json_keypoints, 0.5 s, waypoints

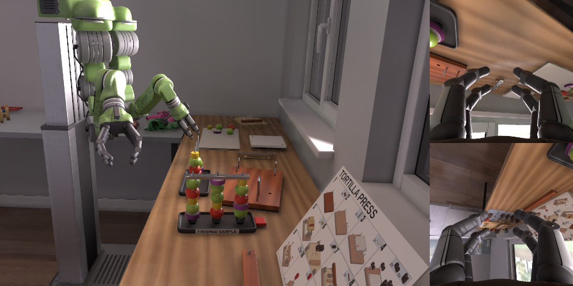R 273 -609 247, 26 -64 -72, 93 38 0, 44, tips 18 -30 147, 18 30 147, -18 30 146, -18 -30 147. L 416 40 147, 49 19 -85, -37 93 -1, 40, tips 19 28 146, 18 -28 147, -18 -27 147, -18 27 146. Base. Camera 537 -1549 585, -1 96 -29, 100 2 2
{"right": {"points": [242.4, -532.5, 333.6, 243.7, -621.5, 246.9, 303.2, -597.4, 246.8], "thumb": [18.1, -30.1, 146.7], "index": [18.4, 30.0, 146.7], "middle": [-18.4, 29.6, 146.4], "ring": [-18.4, -30.0, 146.9]}, "left": {"points": [356.7, 16.9, 249.4, 404.4, 67.4, 147.2, 426.7, 12.1, 147.7], "thumb": [18.5, 27.6, 146.3], "index": [18.4, -28.1, 146.8], "middle": [-18.4, -27.5, 146.6], "ring": [-18.4, 27.5, 146.2]}, "base": [0.0, 0.0, 0.000]}

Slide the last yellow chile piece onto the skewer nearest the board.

{"right": {"points": [242.4, -532.2, 333.6, 243.6, -621.4, 247.1, 303.2, -597.2, 246.9], "thumb": [18.1, -30.2, 146.6], "index": [18.4, 29.5, 146.6], "middle": [-18.4, 29.6, 146.3], "ring": [-18.4, -30.1, 146.8]}, "left": {"points": [380.7, 195.1, 237.5, 414.4, 256.9, 135.8, 449.7, 208.7, 135.8], "thumb": [18.5, 28.1, 146.3], "index": [18.4, -28.8, 146.7], "middle": [-18.4, -27.3, 146.7]}}
